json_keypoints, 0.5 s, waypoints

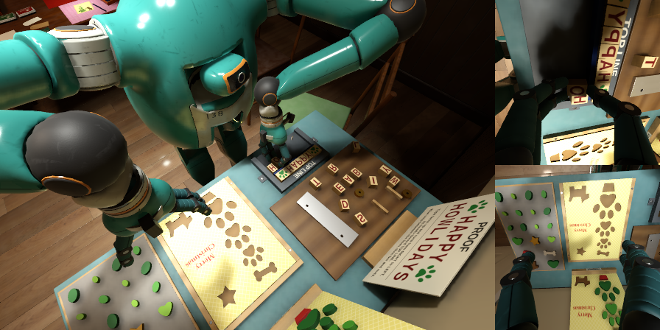R 371 -289 265, 0 0 -100, 0 100 0, 126, tips 0 -75 146, 12 74 147, -12 74 147. L 288 66 45, 24 -1 -97, 97 0 24, 26, tips 0 21 146, 12 -22 147, -12 -21 147. Base. Camera 557 -248 664, -43 32 -85, 63 78 -3
{"right": {"points": [371.4, -289.3, 385.1, 371.3, -362.2, 265.0, 371.6, -216.1, 265.2], "thumb": [0.0, -74.9, 145.6], "index": [11.5, 73.6, 146.7], "middle": [-11.5, 73.6, 146.7]}, "left": {"points": [258.9, 67.4, 161.9, 310.0, 66.2, 50.9, 265.4, 66.2, 39.9], "thumb": [0.0, 21.4, 145.7], "index": [11.5, -21.7, 146.6], "middle": [-11.5, -21.4, 147.0]}, "base": [0.0, 0.0, 0.000]}

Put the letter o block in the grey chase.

{"right": {"points": [371.4, -289.4, 385.1, 371.3, -362.3, 265.0, 371.6, -216.2, 265.2]}, "left": {"points": [259.5, 64.6, 158.2, 303.4, 63.5, 45.4, 273.2, 63.4, 37.9], "thumb": [0.0, 15.0, 143.8], "index": [11.5, -17.0, 145.5], "middle": [-11.5, -16.6, 145.9]}, "base": [-0.2, 0.1, 0.000]}
